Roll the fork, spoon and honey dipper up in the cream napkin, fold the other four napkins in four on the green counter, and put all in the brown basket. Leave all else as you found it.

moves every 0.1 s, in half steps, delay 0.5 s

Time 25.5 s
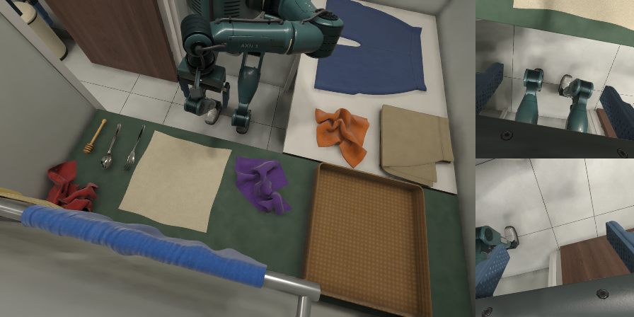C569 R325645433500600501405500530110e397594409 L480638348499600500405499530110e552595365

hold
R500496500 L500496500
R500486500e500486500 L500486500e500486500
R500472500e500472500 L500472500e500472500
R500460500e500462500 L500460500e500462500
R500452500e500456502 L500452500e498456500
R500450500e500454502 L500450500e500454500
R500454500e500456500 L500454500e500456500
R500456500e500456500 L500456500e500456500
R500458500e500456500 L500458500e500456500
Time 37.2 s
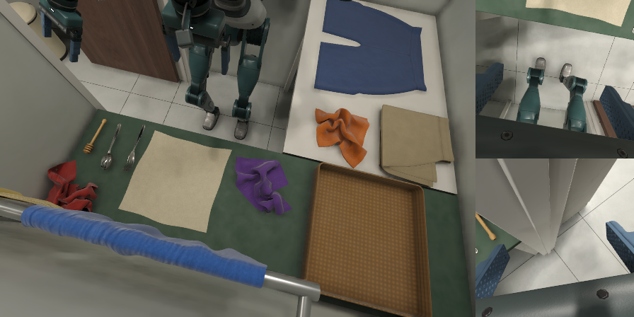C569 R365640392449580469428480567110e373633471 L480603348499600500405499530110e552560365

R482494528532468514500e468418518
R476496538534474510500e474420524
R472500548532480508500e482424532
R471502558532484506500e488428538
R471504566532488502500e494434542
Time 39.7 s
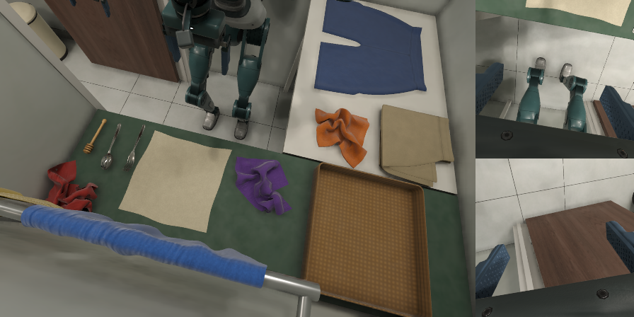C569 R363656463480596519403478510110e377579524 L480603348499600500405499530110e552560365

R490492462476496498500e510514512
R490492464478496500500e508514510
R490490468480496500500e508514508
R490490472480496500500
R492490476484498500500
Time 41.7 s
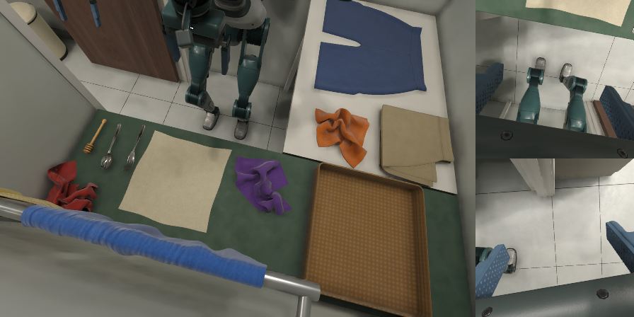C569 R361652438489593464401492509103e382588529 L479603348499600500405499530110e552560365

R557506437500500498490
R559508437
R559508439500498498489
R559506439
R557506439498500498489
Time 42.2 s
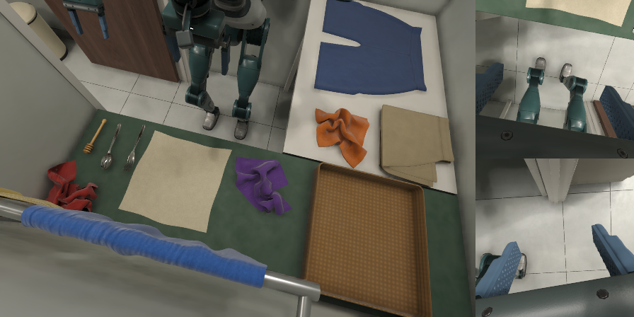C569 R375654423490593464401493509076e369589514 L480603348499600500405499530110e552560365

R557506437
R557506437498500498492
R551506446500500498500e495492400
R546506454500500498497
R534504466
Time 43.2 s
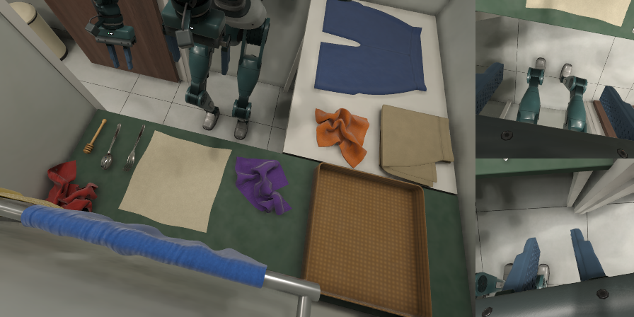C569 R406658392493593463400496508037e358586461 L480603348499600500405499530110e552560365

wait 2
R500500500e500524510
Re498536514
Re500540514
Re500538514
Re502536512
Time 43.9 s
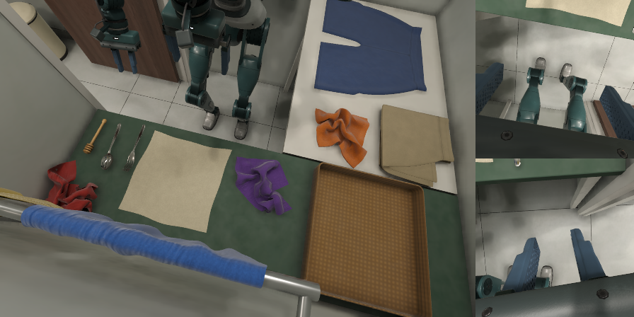C569 R408658389493593463400496508037e358586458 L480603348499600500405499530110e552560365

Re504536510
Re504538512
R502500498e504538512
Re506538510
Re508538512
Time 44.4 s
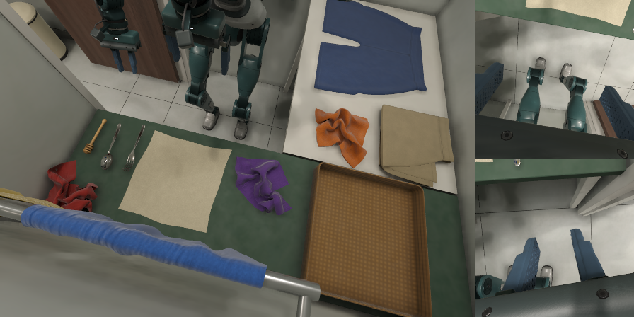C569 R408658390493593463400496508037e358596461 L480603348499600500405499530110e552560365

Re510544512
Re514552516
R500502502500500498500e516548514
Re520556516
R500502500500500500500e524558512
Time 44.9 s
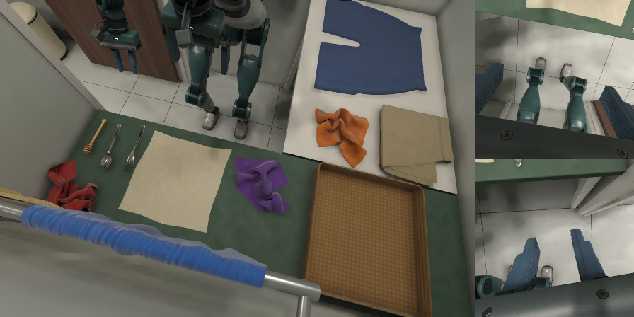C569 R408658389493593463400496508037e360606464 L479603348499600500405499530110e552560365

Re526554508
Re532558508
Re536560508
Re536556506
R500500500
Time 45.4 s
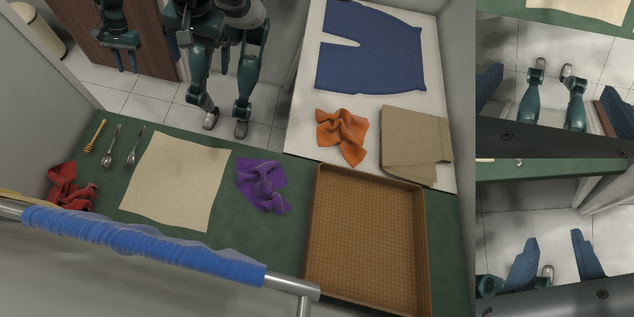C569 R408658390494593463400497508037e365619467 L480603348499600500405499530110e552560365

Re508512500
hold
hold
hold
B502501499
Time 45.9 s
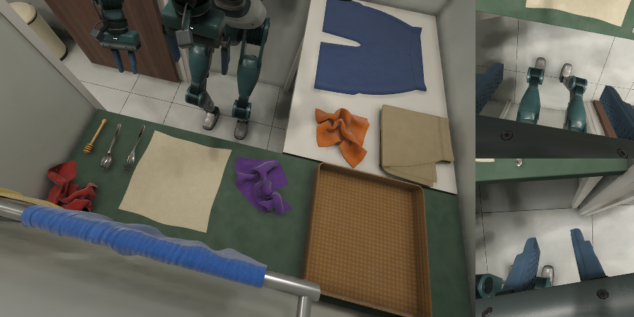C569 R408658389494593463400496508037e373633469 L480603348499600500405499530110e552560365

B508505497
B519511494
B530517491
B540522488
B548527485
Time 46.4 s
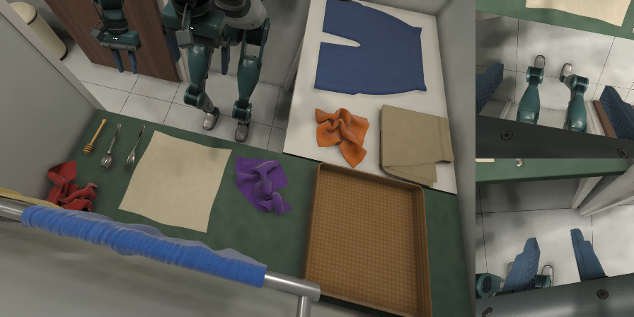C569 R408658389493593463400496508037e373633468 L479603348499600500405499530110e552560365

B552529483
B555531482
B555531483
B551529484
B546526485
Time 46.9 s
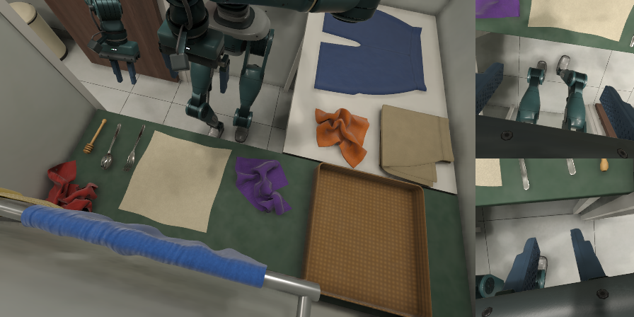C569 R409658373492592463401496512037e377633454 L479603329499600500406500533110e552560343

B540522487
B531517490
B520511494
B509505497
hold
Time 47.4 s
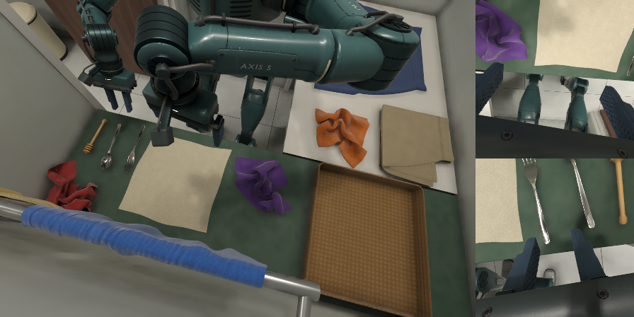C569 R409658346490593464402496518037e383633429 L477603297499600500408499539110e551560308

hold
hold
hold
hold
R484506498500498500500
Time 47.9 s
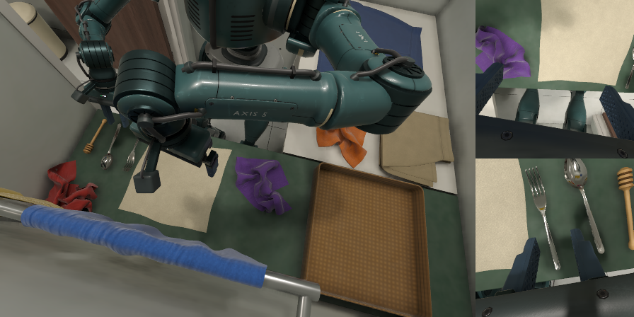C569 R409658337489593464402496520037e385633420 L475603287499600500409499541110e549560295

R468516496500496498497
R452528492500492498500
R444536491500490498500
R448542486500488496500
R458546486498488496500
R468548484498490498500
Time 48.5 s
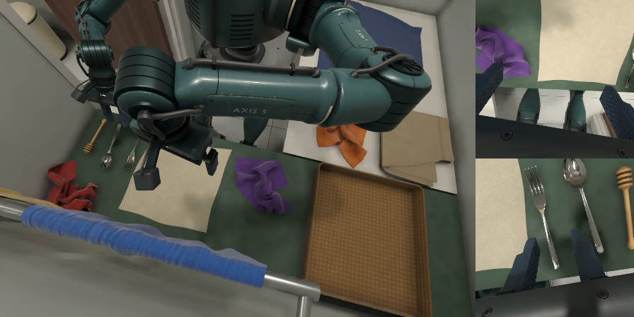C569 R407659337489593464402496519036e384632423 L475603287499600500409499541110e549560296

R478552482500492498500
R486552482
R492548484
R494536488
R498526492
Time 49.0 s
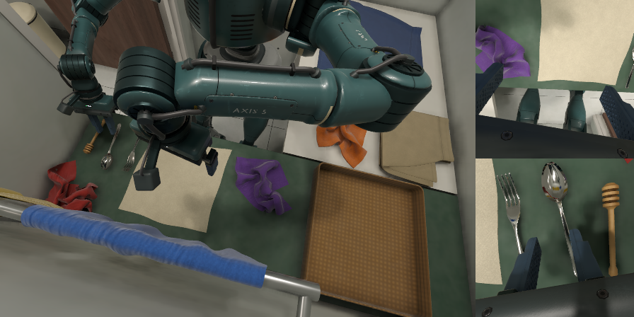C569 R394670334496593463400499509034e383630427 L475603287499600500409499541110e549560296

R498514496
hold
hold
hold
hold
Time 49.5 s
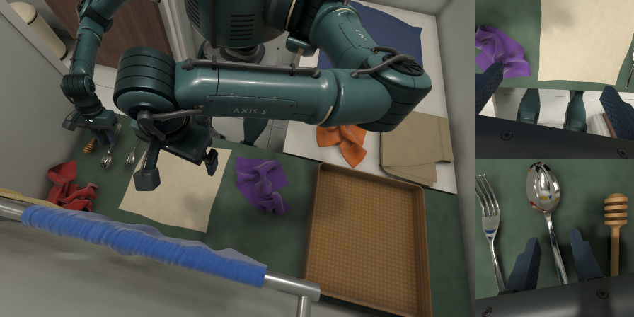C569 R391682330498593463400500506034e386634424 L475603287499600500409499541110e549560296

hold
R502502500
R502504500
R502506500
R502506500
R502506500
R500506500
R500506500
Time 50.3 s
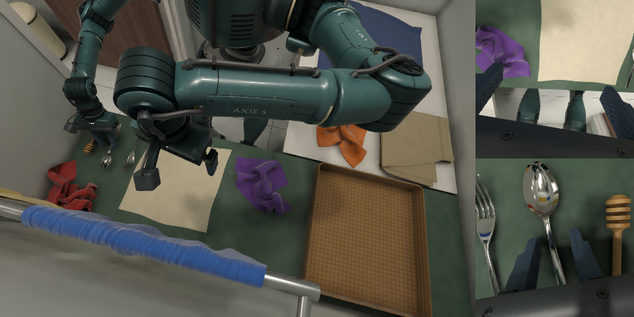C569 R391684330498593463400500507034e386634424 L475603287499600500409499541110e549560296

R500506500
R500506500
R500506500
R500506500
R500506500
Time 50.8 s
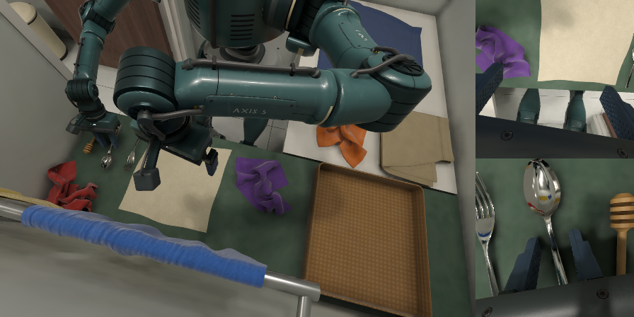C569 R391685329498593463400500507034e386635424 L475603287499600500409499541110e549560296

R500504500
R500504500
R500506500
R500500500
hold
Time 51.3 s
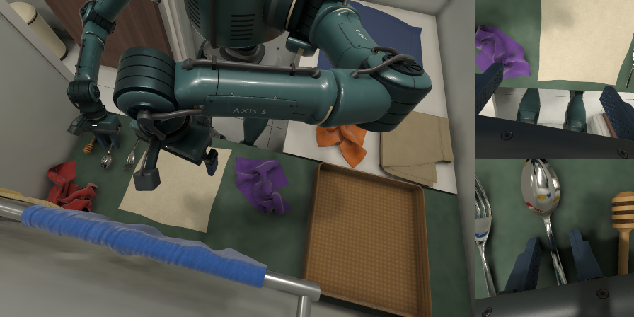C569 R391687329498593463400500507034e387636424 L475603287499600500409499541110e549560296

hold
hold
hold
hold
R500498500500500500467
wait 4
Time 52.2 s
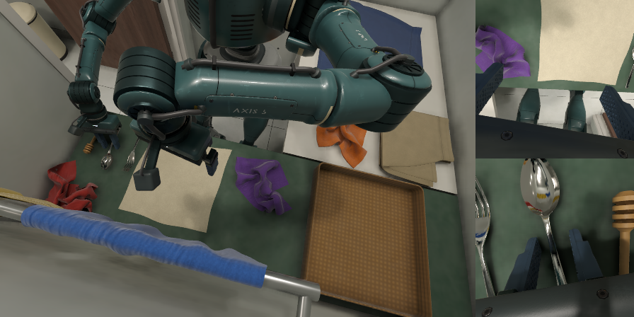C569 R391687330498593463400500507033e387636424 L475603287499600500409499541110e549560296

hold
hold
hold
hold
R502486500
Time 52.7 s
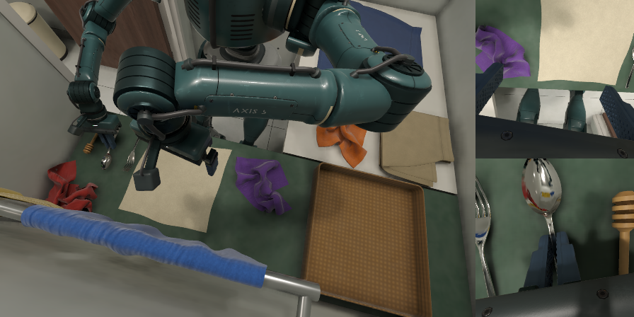C569 R391687330498593463400500507006e387635424 L475603287499600500409499541110e549560296

R504470500
R508460498
R512456496500496500500
R518462494500486500500
R526474492500476500500
R534480490500470500500
R538482490498468500500
R544484488498468500500
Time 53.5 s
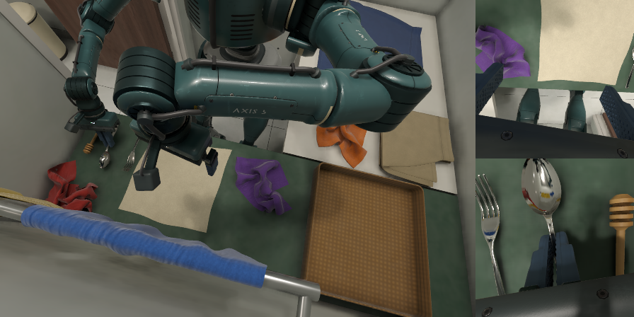C569 R392680329498593463400500506006e385634423 L475603287499600500409499541110e549560296

R548484486500470500500
R550488486500470500500
R552490488500468500500
R554490485500468500500
R552492486500470500500
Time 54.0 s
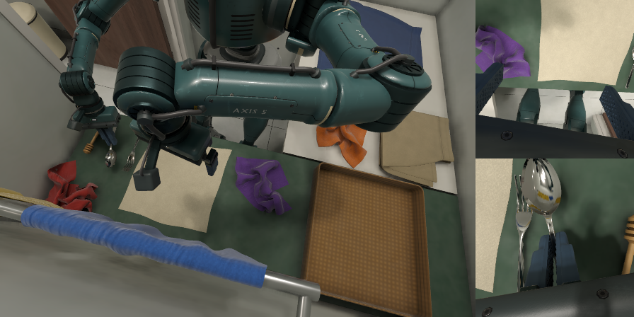C569 R401674327507593463402500482006e384633420 L475603287499600500409499541110e549560296

R552494486500470500500
R552496486500470500500
R552498486500470500500
R552502488500470500500
R556506485500468500500
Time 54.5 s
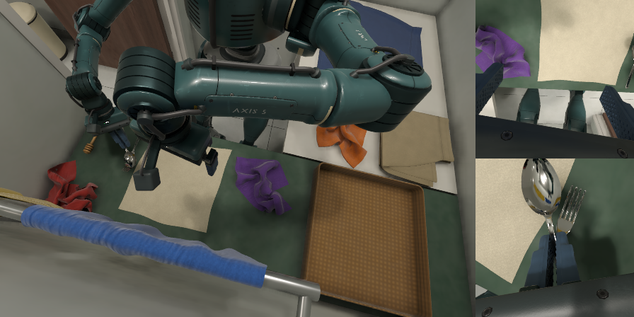C569 R415671323517593467411500454006e386634411 L475603287499600500409499541110e549560296

R560508483498468500500
R560510483498470500500
R560510485500470500500
R558512485500470500500
R554514485500470500500
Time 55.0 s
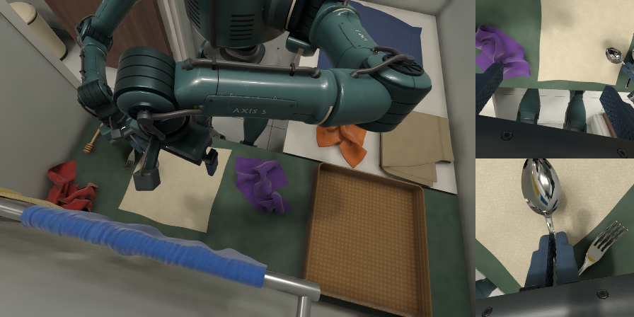C569 R429670319526593473428500431006e389637401 L475603287499600500409499541110e549560296

R548516490500470500500
R538516492500470500500
R526518494500474500500
R518520496500480500500
R512522498500490500500
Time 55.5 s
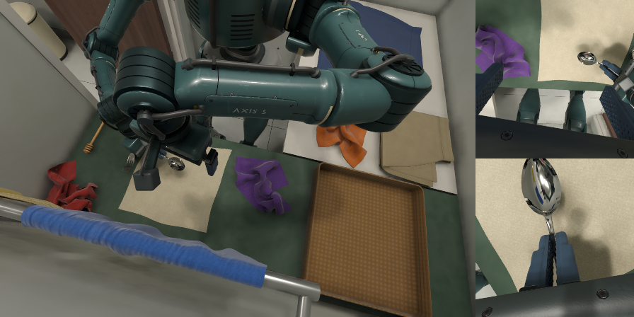C569 R445674315533593481451500413006e396639390 L475603287499600500409499541110e549560296

R508526498500496500500
R504528498
R502526498
R502520500
R500514500
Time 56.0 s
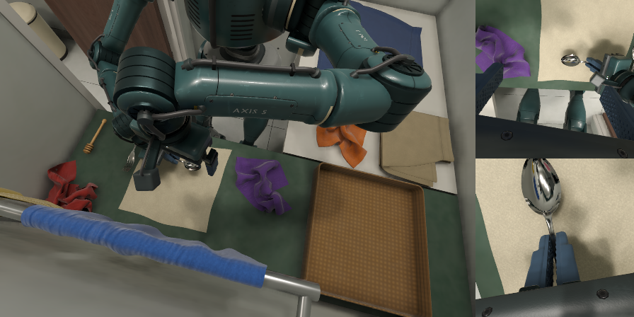C569 R453679313536593490473500404006e400639384 L475603287499600500409499541110e549560296

hold
R500502500
hold
hold
R500502500500500500524
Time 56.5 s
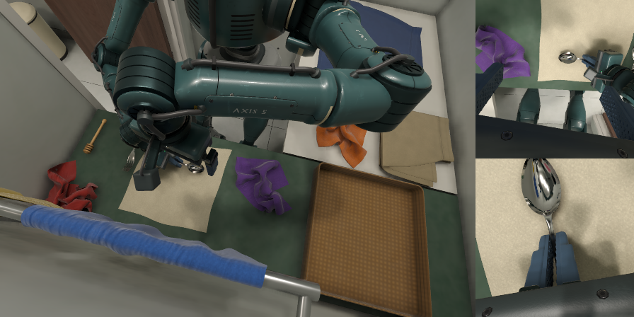C569 R454685313536593490474500404006e401641385 L475603287499600500409499541110e549560296

hold
hold
hold
hold
hold
R498486502
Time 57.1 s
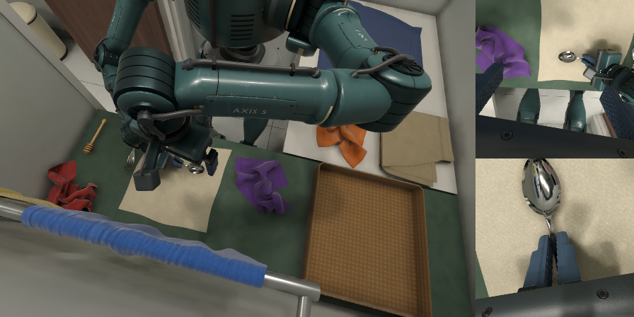C569 R454686313536593490474500404017e402641385 L475603287499600500409499541110e549560296

R496472502
R492460502
R488458504500502500500
R482466504500514500500
R478478506500526500500
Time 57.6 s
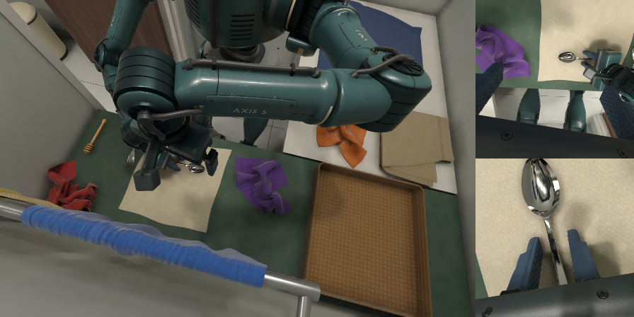C569 R454686313536593490474500404030e401641385 L475603287499600500409499541110e549560296

R474486510500530500500
R470486512500530500500
R466490516500532498500
R464490518500532498500
R462492518500530500500
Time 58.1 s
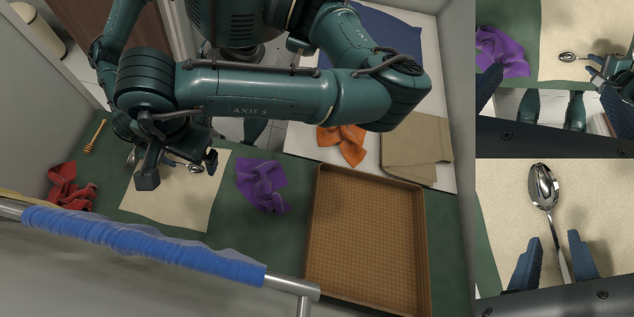C569 R451676314535593487467500406030e398639387 L475603287499600500409499541110e549560296

R460492518500530500500
R460494520502530500500
R462496520500530500500
R464498518500532500500
R466498516500532500500
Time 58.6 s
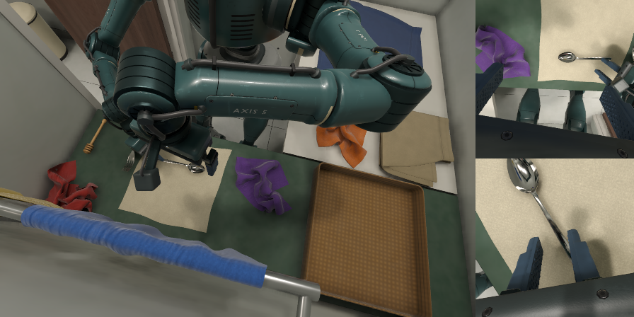C569 R442673318530593477441500420030e393639397 L475603287499600500409499541110e549560296

R468500514500530500500
R470502514500530500500
R472504514502530500500
R470504514500530500500
R470506514500530500500
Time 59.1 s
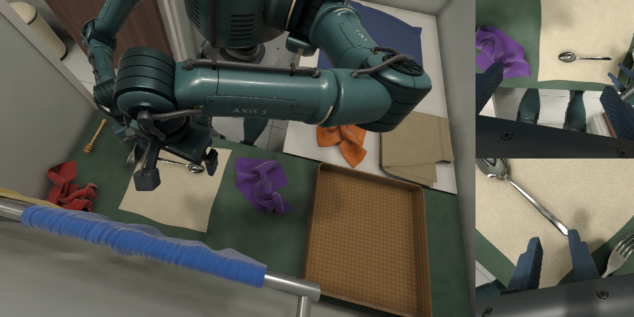C569 R432672323522593470420500440030e389638407 L475603287499600500409499541110e549560296

R470508514500532500500
R470508514500532500500
R472510514500530500500
R474512512500530500500
R478514510500530500500
